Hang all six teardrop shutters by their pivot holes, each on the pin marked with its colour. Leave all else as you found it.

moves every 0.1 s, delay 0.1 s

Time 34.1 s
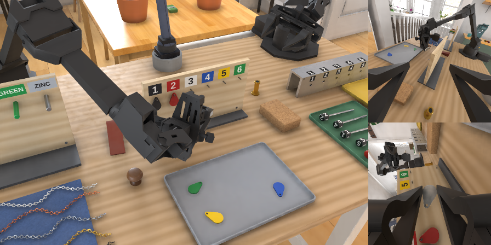C541 R513616399547529583474595481023 L555592439429528436431485570066

R495483521508487504500
R498485516506490502500
R500486511504493500500
R501488506503496499500
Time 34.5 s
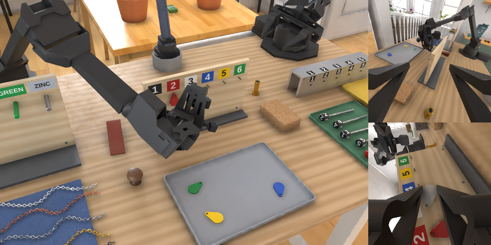C541 R511613406532524592469594486023 L555592439429528436431485570066

R502489503
hold
hold
hold
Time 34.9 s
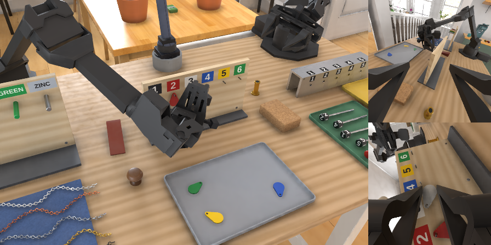C541 R510612408528522593469594488023 L555592439429528436431485570066

R502491501
R502488503499500497500
R501485505499501496500
R500483506
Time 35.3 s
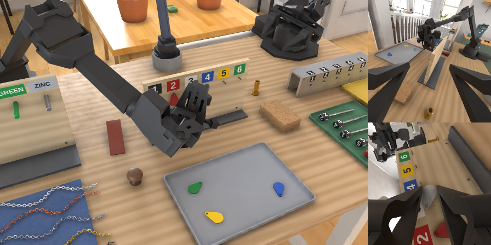C541 R510612408528521593469594488023 L555592439429528436431485570066

hold
hold
R502480501
hold
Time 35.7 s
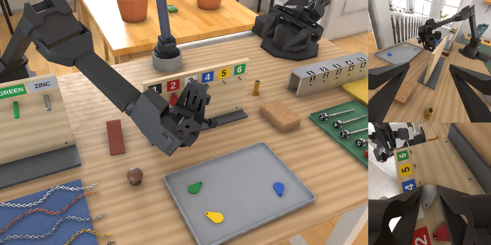C541 R510612409529521593469594488023 L555592439429528436431485570066

hold
hold
hold
hold
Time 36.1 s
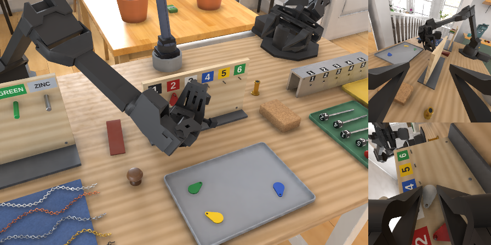C541 R510612409529521593469594488023 L555592439429528436431485570066

R502481502
R501481504499501495500
R500481505
hold
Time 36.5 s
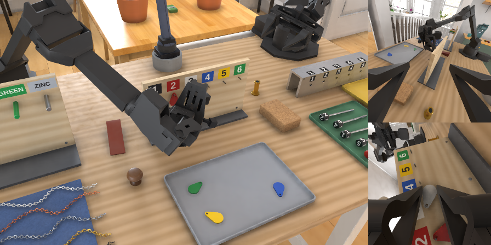C541 R510612409529521593469594489023 L555592439429528436431485570066

R501481503
hold
hold
hold
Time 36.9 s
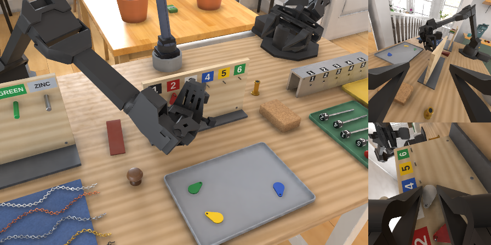C541 R509612410530520593469595489023 L555592439429528436431485570066

R502481502
R502482503499501495500
hold
R502482503
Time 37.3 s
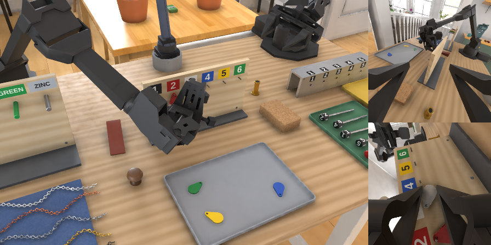C541 R509612411530520593469595489023 L555592439429528436431485570066

R502482502
hold
hold
R501482503
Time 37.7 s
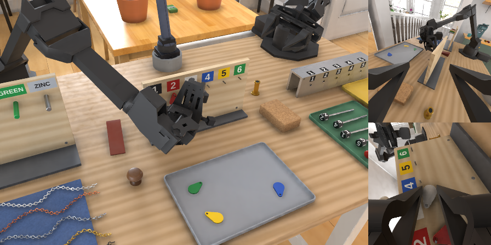C541 R509612411530520593470595490023 L555592439429528436431485570066

R500482505499501496500
R500482506
hold
R501482503
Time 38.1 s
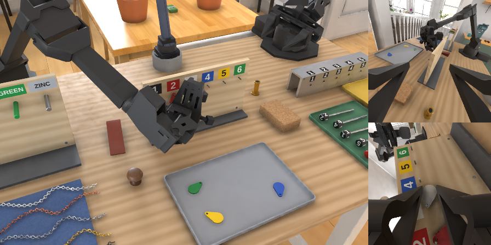C541 R509612412531519593470595490023 L555592439429528436431485570066

hold
hold
R502490499499500498500
hold
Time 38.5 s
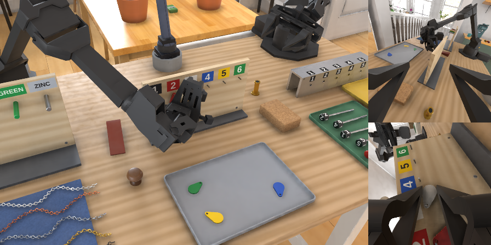C541 R508612412531519593470595490023 L555592439429528436431485570066

hold
hold
hold
hold
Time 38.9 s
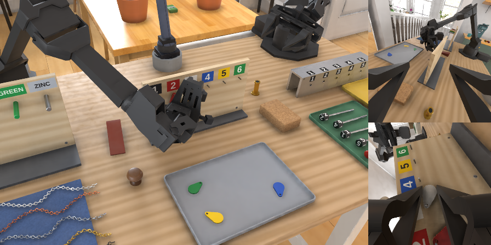C541 R508612412531519593470595490023 L555592439429528436431485570066

hold
hold
R502490499499500498521
hold
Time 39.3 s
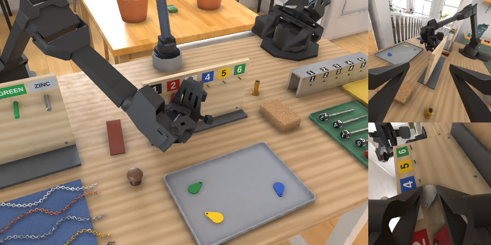C541 R508612412531519593470595490023 L555592439429528436431485570066

hold
hold
hold
R503487495498502497500
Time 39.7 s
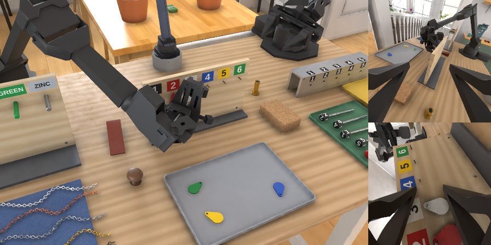C541 R508612412531519593470595490044 L555592439429528436431485570066

R504485491495504496500
R505486483493507495500
R506486475490510493500
R509487466488514491500
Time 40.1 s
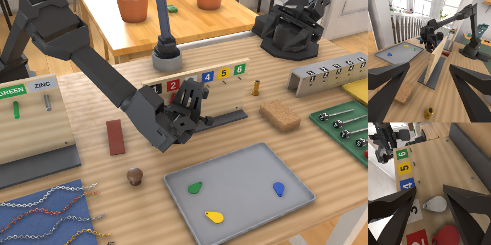C541 R509613411533521592470595489044 L555592439429528436431485570066

R511489459486517489500
R514490458485519488500
R515488460485520486495
R517486463486520485500
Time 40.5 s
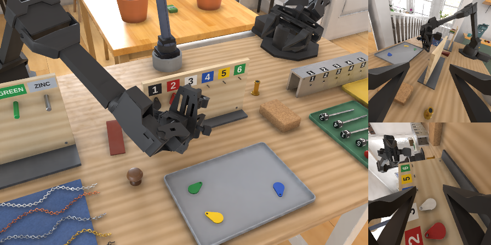C541 R512615400549529582475595481044 L555592439429528436431485570066

R519484466486520485500
R520484470487520485496
R520484474486520485500
R519484476486520485500
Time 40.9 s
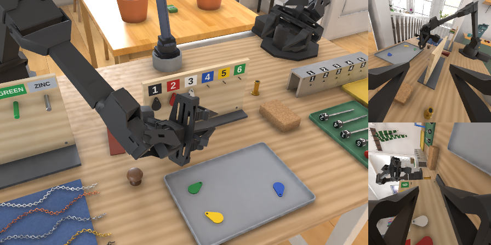C541 R516616390566532568481595473035 L555592439429528436431485570066

R519484476485520487500
R518484477485520488500
R518485479484520490500
R516486481483520492500
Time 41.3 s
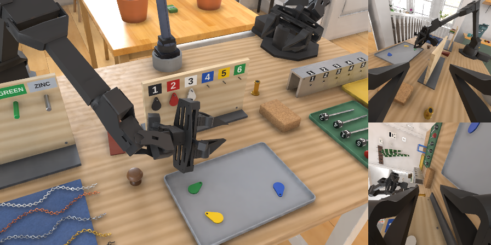C541 R522617382584532544487591461035 L555592439429528436431485570066

R514487482483520495500
R511487484482519498500
R508488485482519500500
R505487486482518503500
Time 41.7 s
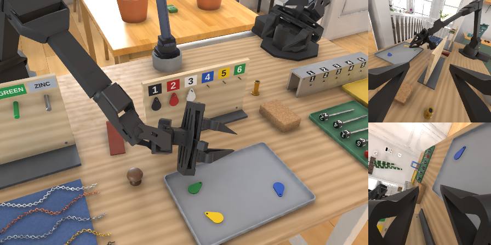C541 R526620376591534523482584449035 L555592439429528436431485570066

R503487487482517505500
R501486488482516507500
R500484488481514508500
R499480487482513509500
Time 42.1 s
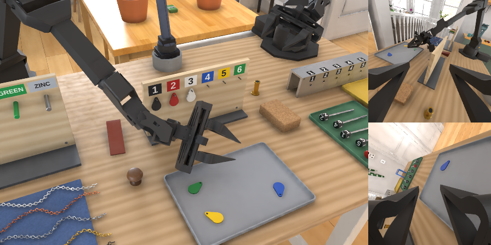C541 R527622372590543495464569437035 L555592439429528436431485570066

R499475486482512510500
R498471484483512511500
R497468482483511513500
R496465480483510513500
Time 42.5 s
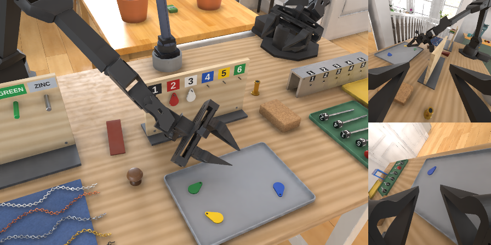C541 R525624368580554475446548431035 L555592439429528436431485570066

R493467478484508515500
R491474470487507517500
R488485465491507518500
R487495459496506518500
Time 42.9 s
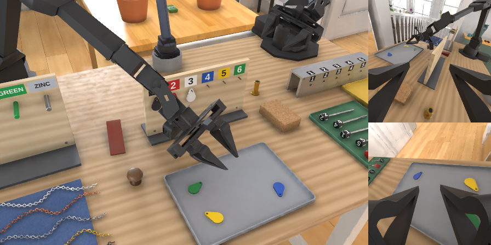C541 R522621363567563460434525429035 L555592439429528436431485570066

R487508454500504519500
R488514455503501517500
R491515461505499512500
R495513470505499506500
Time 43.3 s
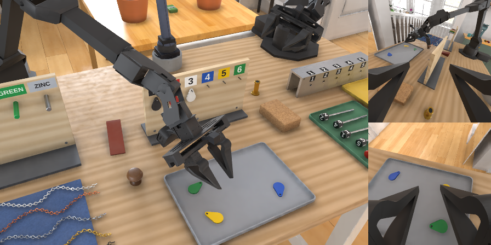C541 R517624349547575454428502430035 L555592439429528436431485570066

R500509479504498503500
R503504486503499501500
R503499491
R503495495
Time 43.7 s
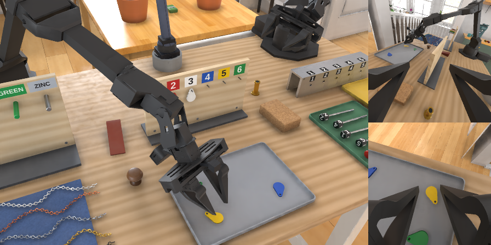C541 R515630341542581460430500429035 L555592439429528436431485570066

hold
R504491497
hold
R504491497
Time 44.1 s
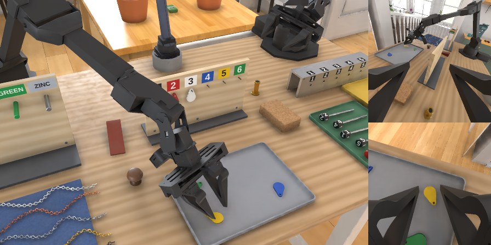C541 R515632341541582461430501429035 L555592439429528436431485570066

R504496498
R503502500498499498500
R503506501
R503509502
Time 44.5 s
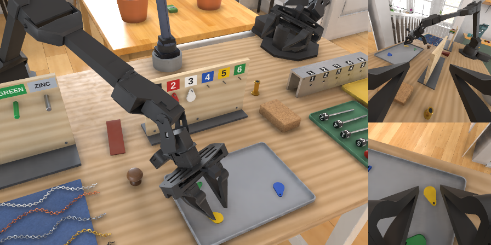C541 R515633341541582460430501429035 L555592439429528436431485570066

R503506501498500498500
R503503501
R503499500
R502498500499499499500
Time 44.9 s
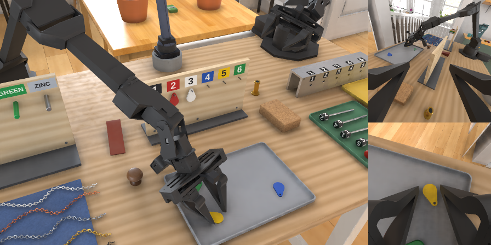C541 R515637341542581460430501429035 L555592439429528436431485570066

R502497500
R502497500499499499495
hold
hold
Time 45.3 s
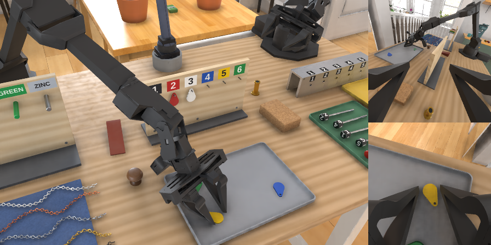C541 R515637341542581459430501429035 L555592439429528436431485570066

R501497499499500500495
hold
R500497498500500500495
hold
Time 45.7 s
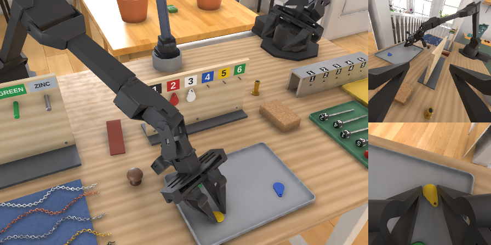C541 R515637341543581459430501428025 L555592439429528436431485570066

R500497498
hold
R500497498499500500495
hold
